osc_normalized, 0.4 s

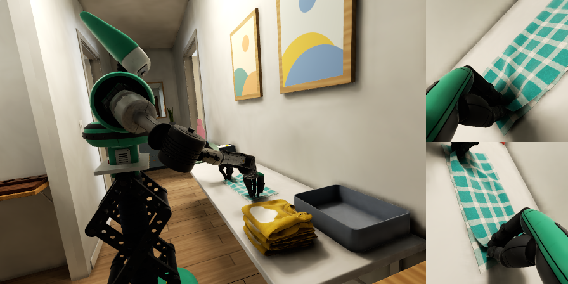R 481 -155 22, 7 7 -100, 64 76 9, 0, tips 16 41 125, 21 52 126, 5 50 126, -13 47 121, -28 49 109. L 464 98 23, 10 -2 -99, -97 20 -10, 0, tips 15 -40 125, 21 -52 126, 3 -49 125, -13 -47 122, -28 -49 109. Base. Camera 102 -948 408, 27 95 -16, 95 -29 -9

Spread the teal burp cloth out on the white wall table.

[0.000, 0.000, 0.003, 0.000, 0.000, 0.000, 0.33, -0.029, -0.329, 0.108, 0.009, 0.231, 0.053, -0.004, 0.169, 0.030, 0.001, 0.132, -0.002, -0.001, 0.119, 0.003, 0.000, -0.001, 0.004, 0.000, 0.000, 0.000, 0.30, -0.026, 0.326, 0.109, 0.010, -0.256, 0.060, -0.002, -0.179, 0.025, -0.003, -0.114, 0.000, 0.001, -0.122, -0.002, 0.000, 0.000, 0.000]
